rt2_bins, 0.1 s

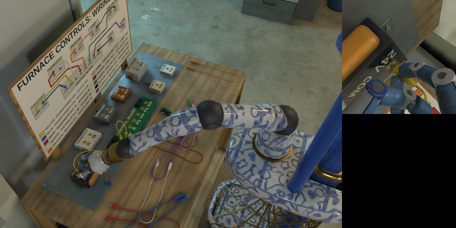R 711 421 913, 70 33 -63, 56 29 77, 16, tips 0 28 102, 9 3 143, -10 3 144. Base. Camera 125 877 2071, 26 -58 -77, -91 -41 1

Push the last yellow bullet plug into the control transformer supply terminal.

0 128 128 128 128 128 128 253 128 128 128 128 128 128 128 128 128 128 128 128
